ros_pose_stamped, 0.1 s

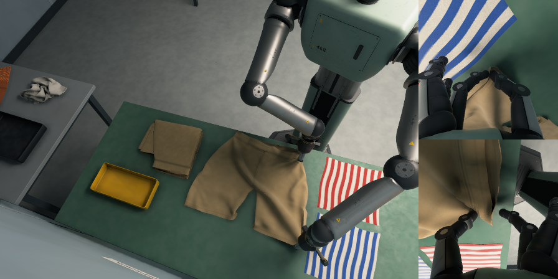R 260 56 32, 0 -1 -100, -94 -35 0, 40, tips 0 -30 145, 23 102 129, 0 28 147, -23 103 129. L 613 286 53, 0 1 -100, 87 -49 -1, 0, tips 0 11 145, 23 -78 145, 0 -5 146, -23 -78 145. Base. Camera 902 172 1280, -30 -37 -88, -64 76 -10
right_pose: {position: {x: 0.2595, y: 0.0559, z: 0.0323}, orientation: {x: 0.823, y: -0.569, z: 0.004, w: 0.003}}
right_gripper: {position: 0.0398}
right_thumb: {thumb_x: 0.0000, thumb_y: -0.0296, thumb_z: 0.1447}
right_index: {index_x: 0.0230, index_y: 0.1025, index_z: 0.1290}
right_middle: {middle_x: 0.0000, middle_y: 0.0279, middle_z: 0.1466}
right_ring: {ring_x: -0.0230, ring_y: 0.1027, ring_z: 0.1288}
left_pose: {position: {x: 0.6133, y: 0.2861, z: 0.0527}, orientation: {x: -0.864, y: -0.503, z: 0.000, w: 0.004}}
left_gripper: {position: 0.0000}
left_thumb: {thumb_x: 0.0000, thumb_y: 0.0106, thumb_z: 0.1447}
left_index: {index_x: 0.0230, index_y: -0.0781, index_z: 0.1447}
left_middle: {middle_x: 0.0000, middle_y: -0.0053, middle_z: 0.1461}
left_ring: {ring_x: -0.0230, ring_y: -0.0784, ring_z: 0.1446}
base: {forward: 0.0000, left: 0.0000, turn_left: 0.000}

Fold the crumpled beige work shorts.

right_pose: {position: {x: 0.2596, y: 0.0557, z: 0.0323}, orientation: {x: 0.822, y: -0.569, z: 0.004, w: 0.003}}
right_gripper: {position: 0.0379}
right_thumb: {thumb_x: 0.0000, thumb_y: -0.0286, thumb_z: 0.1447}
right_index: {index_x: 0.0230, index_y: 0.1025, index_z: 0.1282}
right_middle: {middle_x: 0.0000, middle_y: 0.0259, middle_z: 0.1466}
right_ring: {ring_x: -0.0230, ring_y: 0.1022, ring_z: 0.1285}
left_pose: {position: {x: 0.6135, y: 0.2859, z: 0.0527}, orientation: {x: -0.864, y: -0.503, z: 0.000, w: 0.004}}
left_thumb: {thumb_x: 0.0000, thumb_y: -0.0170, thumb_z: 0.1282}
left_index: {index_x: 0.0230, index_y: -0.0785, index_z: 0.1447}
left_middle: {middle_x: 0.0000, middle_y: 0.0333, middle_z: 0.1172}
left_ring: {ring_x: -0.0230, ring_y: -0.0780, ring_z: 0.1448}
